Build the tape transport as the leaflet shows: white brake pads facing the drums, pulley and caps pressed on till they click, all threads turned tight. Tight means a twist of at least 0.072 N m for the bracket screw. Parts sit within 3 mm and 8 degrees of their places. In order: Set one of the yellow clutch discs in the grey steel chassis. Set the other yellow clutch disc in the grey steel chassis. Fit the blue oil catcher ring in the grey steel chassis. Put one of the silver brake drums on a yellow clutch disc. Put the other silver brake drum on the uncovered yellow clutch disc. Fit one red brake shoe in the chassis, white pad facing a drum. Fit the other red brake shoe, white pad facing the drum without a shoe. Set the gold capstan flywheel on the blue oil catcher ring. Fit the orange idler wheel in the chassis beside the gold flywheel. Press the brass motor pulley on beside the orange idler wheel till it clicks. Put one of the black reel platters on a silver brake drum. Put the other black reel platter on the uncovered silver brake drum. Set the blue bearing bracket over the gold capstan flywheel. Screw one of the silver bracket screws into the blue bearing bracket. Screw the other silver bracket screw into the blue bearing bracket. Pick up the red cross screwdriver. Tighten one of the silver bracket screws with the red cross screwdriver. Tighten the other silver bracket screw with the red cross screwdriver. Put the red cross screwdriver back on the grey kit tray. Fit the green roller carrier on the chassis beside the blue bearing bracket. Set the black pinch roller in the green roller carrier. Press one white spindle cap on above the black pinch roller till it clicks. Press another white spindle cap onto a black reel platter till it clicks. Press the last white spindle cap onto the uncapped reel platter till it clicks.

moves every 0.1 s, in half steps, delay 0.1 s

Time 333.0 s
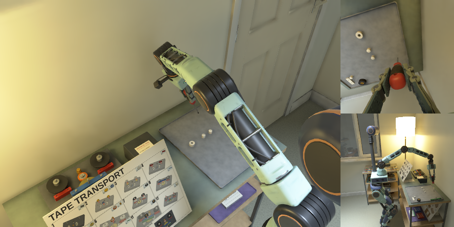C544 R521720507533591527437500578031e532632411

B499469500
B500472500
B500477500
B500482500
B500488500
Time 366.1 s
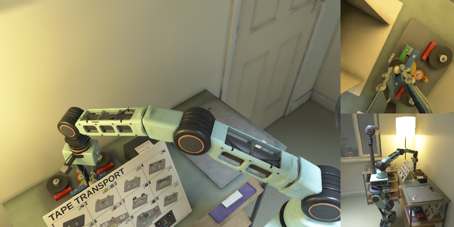C544 R431730408500600500401500510015e514643384

R500506500500500500508
R500502500
hold
hold
hold
R500488500
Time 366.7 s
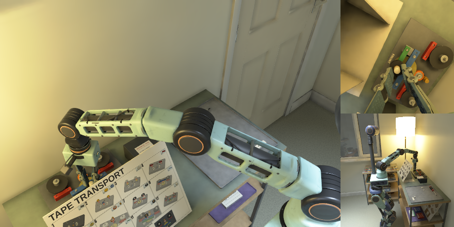C544 R431731408500600500401500510023e514643384

R500480500500500500477
R500484500
hold
hold
hold
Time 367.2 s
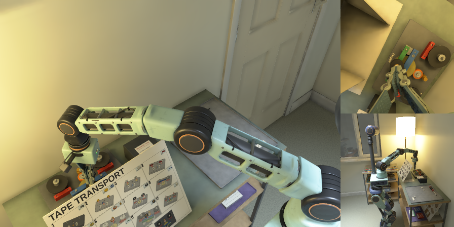C544 R431729408500600500401500510000e515642384

hold
hold
R500504500
R500510500
R500514500
R500516500
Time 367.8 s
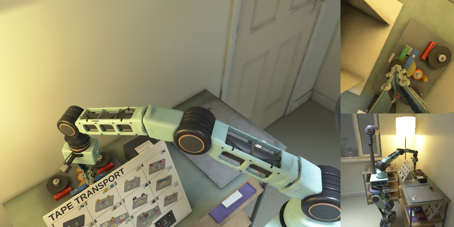C544 R431730408500600500401500510000e514643384

R500524500
R500534500
R500542500
R500548500
R500550500
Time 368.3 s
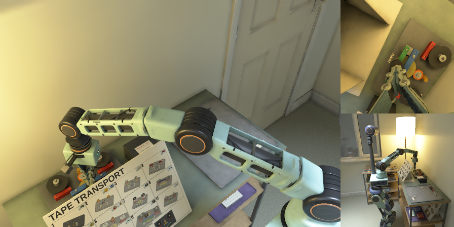C544 R432730408499600500401499510000e514643384

hold
hold
R498534499
R498520499
R500508500
R500496500500500500517
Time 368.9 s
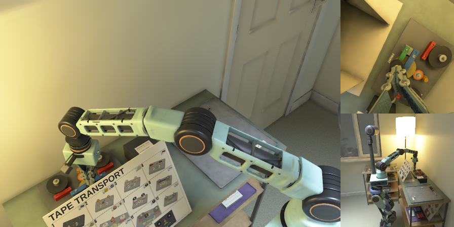C544 R432730408500600500401500510000e514643384

R500494500500500500500
hold
hold
hold
R500504500
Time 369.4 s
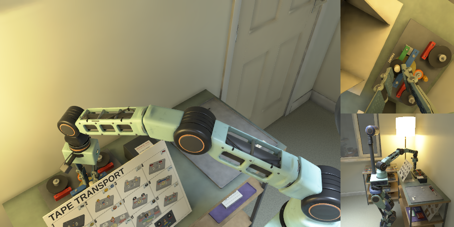C544 R432729408500600500401500510023e515642384

R500510500
R498512499
R498508499
hold
R502502501500500500486
